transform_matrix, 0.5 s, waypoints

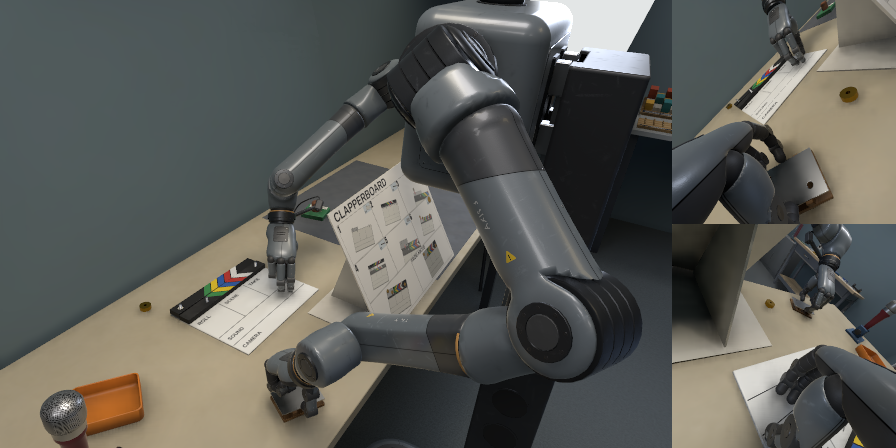R 427 -15 20, -1 0 -100, -50 87 0, 33, tips 17 21 123, 26 72 124, 6 70 124, -13 40 65. L 221 265 16, 0 0 -100, -92 39 -1, 29, tips 17 -15 110, 27 -77 110, 6 -44 68, -13 -41 61. Base. Camera -115 779 711, 41 -77 -49, -87 -49 4
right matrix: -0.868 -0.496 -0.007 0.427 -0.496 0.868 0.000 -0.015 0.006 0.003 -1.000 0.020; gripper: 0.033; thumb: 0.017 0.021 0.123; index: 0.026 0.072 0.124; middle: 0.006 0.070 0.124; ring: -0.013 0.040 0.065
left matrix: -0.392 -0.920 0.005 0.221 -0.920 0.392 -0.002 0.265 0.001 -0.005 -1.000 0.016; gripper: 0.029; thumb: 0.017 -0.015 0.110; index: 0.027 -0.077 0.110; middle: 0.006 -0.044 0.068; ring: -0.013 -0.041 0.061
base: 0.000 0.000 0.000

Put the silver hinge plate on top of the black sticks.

right matrix: -0.867 -0.497 -0.009 0.426 -0.497 0.867 0.003 -0.016 0.006 0.007 -1.000 0.014; gripper: 0.034; thumb: 0.016 0.021 0.124; middle: 0.006 0.072 0.125; ring: -0.013 0.040 0.066
left matrix: -0.376 -0.927 -0.003 0.236 -0.927 0.376 -0.002 0.262 0.003 0.002 -1.000 0.048; gripper: 0.025; thumb: 0.017 -0.017 0.109; index: 0.027 -0.075 0.109; ring: -0.013 -0.041 0.060
